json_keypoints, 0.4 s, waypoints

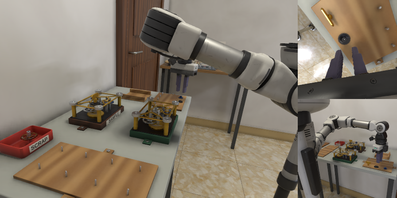R 551 -321 64, 0 1 -100, 95 -32 0, 20. Base. Camera 470 513 294, 25 -91 -33, -96 -29 6
{"arm": {"points": [550.7, -321.4, 184.1, 532.2, -314.4, 64.1, 570.4, -327.1, 64.2]}, "base": [0.0, 0.0, 0.000]}

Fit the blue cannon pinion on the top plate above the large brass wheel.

{"arm": {"points": [552.5, -364.6, 160.6, 532.9, -364.1, 40.5, 573.2, -364.3, 40.7]}, "base": [0.0, 0.1, 0.000]}
